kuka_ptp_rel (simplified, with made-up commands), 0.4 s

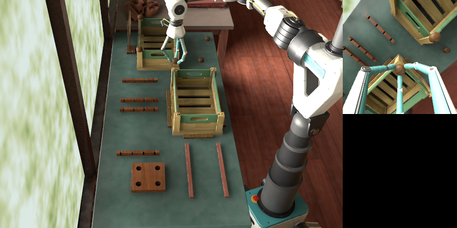R joints 107 99 -105 96 -93 91 2, 352 -579 175, -1 -1 -100, -100 8 1, 28, tips 0 -19 199, 18 10 199, -19 11 199. Torso joints 415. Base. Camera 949 829 1328, -27 -65 -71, -93 36 2

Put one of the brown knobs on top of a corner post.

PTP_REL {A1 -0.41, A2 -0.37, A3 -0.20, A4 0.03, A5 -0.06, A6 -0.52, A7 0.21}
GRIP(13.3)
